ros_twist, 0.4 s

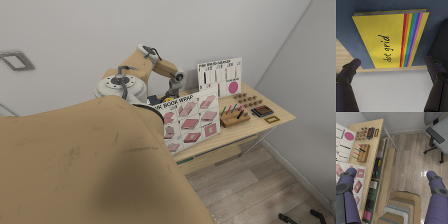R 402 -154 491, 59 35 -73, 10 -93 -36, 126, tips 0 -74 146, 0 74 147. L 301 704 56, 2 46 -89, -100 6 1, 118, tips 0 68 146, 0 -67 147. Base. Head 69 46. Camera 47 77 623, 25 65 -72, 93 -36 0

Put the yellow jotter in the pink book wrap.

right_twist: {linear: {x: 0.000, y: 0.000, z: 0.000}, angular: {x: 0.00, y: 0.00, z: 0.00}}
right_gripper: {position: 0.126}
right_thumb: {thumb_x: 0.000, thumb_y: 0.000, thumb_z: 0.000}
right_index: {index_x: 0.000, index_y: 0.000, index_z: 0.000}
left_twist: {linear: {x: 0.002, y: 0.012, z: -0.075}, angular: {x: 0.00, y: 0.00, z: 0.00}}
left_gripper: {position: 0.118}
left_thumb: {thumb_x: 0.000, thumb_y: 0.000, thumb_z: 0.000}
left_index: {index_x: 0.000, index_y: 0.000, index_z: 0.000}
cmd_vel: {linear: {x: 0.000, y: 0.000}, angular: {z: 0.000}}
head: {pan: 0.00, tilt: 0.00}
